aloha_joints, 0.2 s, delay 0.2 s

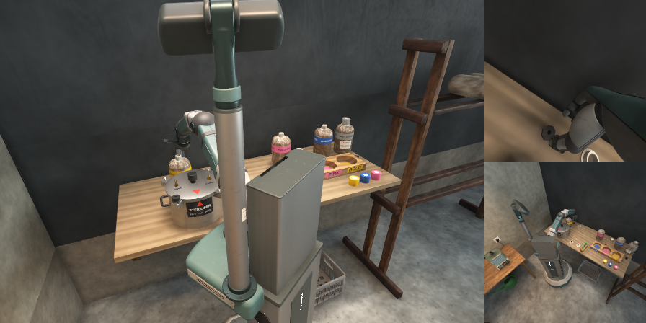R joints 24 54 62 39 15, 710 -268 78, -11 22 -97, 78 -58 -22, 28, tips 15 17 125, 15 76 126, 7 43 74. Torso joints 570. Base. Camera -381 527 762, 57 -68 -46, -78 -62 -4
[0.425, 0.937, 1.086, 0.686, 0.261, 0.29, 0.015, 0.017, 0.125, 0.015, 0.076, 0.126, 0.007, 0.043, 0.074, 0.570, 0.000, 0.000, 0.000]

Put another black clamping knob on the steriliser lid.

[0.427, 0.951, 1.154, 0.594, 0.269, 0.27, 0.015, 0.019, 0.125, 0.015, 0.074, 0.126, 0.007, 0.043, 0.074, 0.570, 0.000, 0.000, 0.000]
